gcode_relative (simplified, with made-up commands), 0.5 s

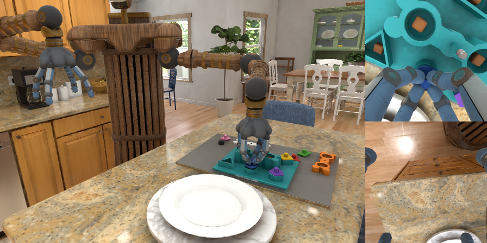R 569 -146 352, 0 0 -100, 0 100 0, 195, tips 0 -110 179, 109 0 179, 0 109 179, -109 0 179. L 635 595 85, 0 0 -100, -67 74 -1, 12, tips 0 15 179, 16 0 178, 0 -17 178, -15 0 179. Base. Camera 1551 346 543, -95 -2 -31, -1 100 -3

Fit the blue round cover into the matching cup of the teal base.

T2 G91 G1 X0.5 Y0.6 Z-7.3 A0.0 B0.0 C0.0 S0.0
